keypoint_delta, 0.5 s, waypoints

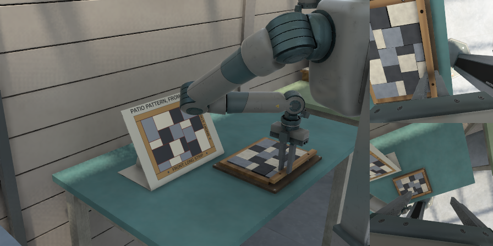R 497 270 1554, 0 100 0, 94 0 35, 128. L 377 698 1281, 0 100 0, 73 0 -68, 21. Base. Camera 1628, 0 38 93, 100 -1 0

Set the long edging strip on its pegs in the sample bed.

R500500500 L499502501485499514516499485 B500500500
